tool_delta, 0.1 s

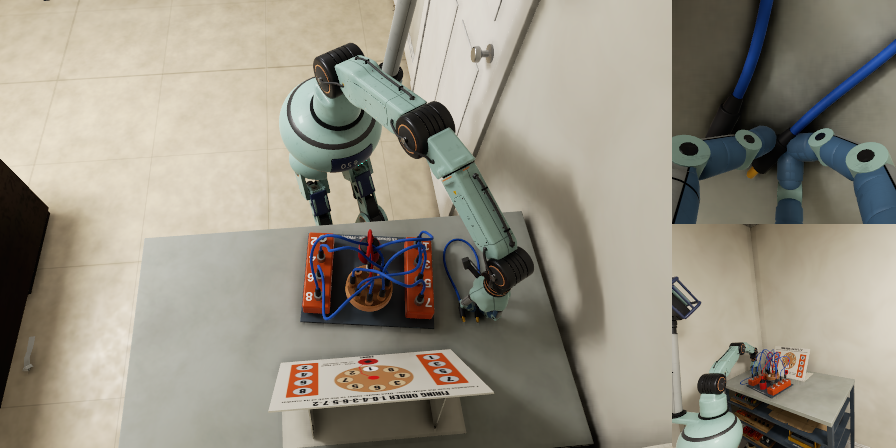R 364 1201 425, 0 100 0, 100 0 7, 6, tips 0 -15 144, 6 7 143, -4 7 141. Base. Camera 1213, 0 87 49, 100 0 0

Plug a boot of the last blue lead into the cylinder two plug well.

R500500497500500500533t500534474i466476461m530477465 B500500500
